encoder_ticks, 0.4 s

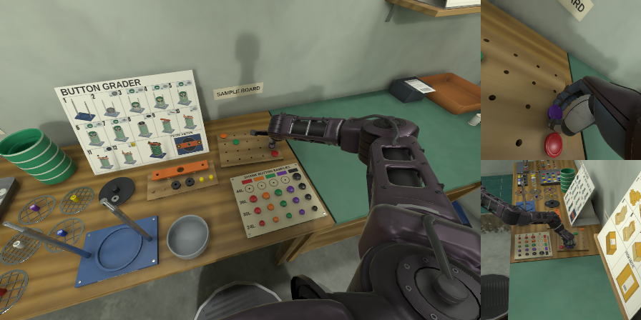R joints 73 52 -98 82 41 -57 85, 578 -330 25, 0 -1 -100, 84 -55 0, 22, tips 12 20 104, 20 55 106, 5 55 105, -8 34 53, -18 32 48. Torso joints 665. Base. Head -20 51. Camera 122 -29 581, 59 -21 -78, -34 -94 0
2875,2638,930,2977,2513,1396,3020,22,12,20,104,20,55,106,5,55,105,-8,34,53,-18,32,48,665,0,0,2048,1820,2628

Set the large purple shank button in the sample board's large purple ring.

2898,2717,930,3092,2518,1417,2944,7,14,30,102,19,47,104,5,52,104,-8,34,51,-17,33,46,665,0,0,2048,1821,2628
